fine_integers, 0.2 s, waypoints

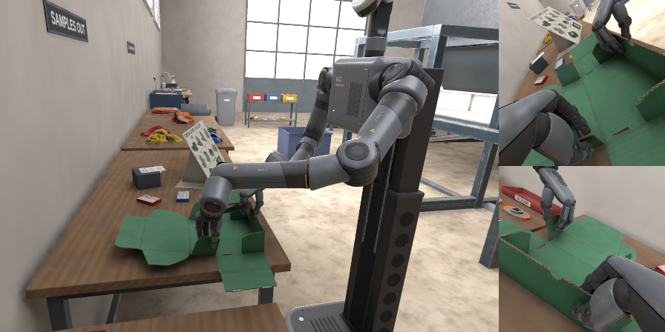R 430 -36 48, 2 26 -96, 100 8 4, 0, tips 17 38 123, 24 52 125, 6 51 123, -13 49 121. L 596 136 60, 0 0 -100, -12 99 0, 8, tips 17 -34 124, 25 -59 125, 6 -59 125, -13 -56 121. Base. Camera 697 970 563, -23 -93 -30, -97 23 4
42980,-3575,4845,-19956,-21838,-3067,0,1733,3850,12288,2395,5238,12466,560,5134,12278,-1275,4914,12097,59568,13570,5975,-1881,31350,-46,849,1693,-3368,12375,2454,-5857,12454,560,-5877,12468,-1340,-5628,12091,0,0,0

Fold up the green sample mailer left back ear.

42814,-3686,3500,-19992,-21769,-2844,0,2003,6233,11257,2305,3752,11810,560,4744,12112,-1190,4504,11922,59743,13586,5841,-1885,31372,-47,76,1693,-3555,12375,2454,-5352,12456,560,-5379,12465,-1340,-5582,12104,-1,1,-1
